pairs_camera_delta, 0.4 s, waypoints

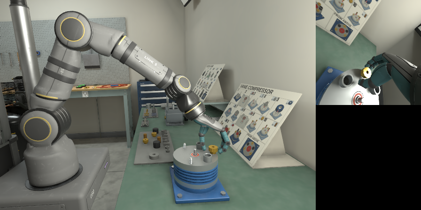R 169 134 570, 2 98 21, 95 4 -32, 35, tips 13 15 105, 20 63 105, 5 63 105. Base. Camera 368, -4 -98 -20

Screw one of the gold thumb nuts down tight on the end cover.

position x=+1 y=-1 z=-1 rotation rx=-1.4 ry=-39.2 rz=-8.5 grip=-1 thumb thumb_x=+0 thumb_y=+0 thumb_z=+0 index index_x=+0 index_y=+0 index_z=+0 middle middle_x=+0 middle_y=+0 middle_z=+0 | base forward=+0 left=+0 turn_left=+0.0
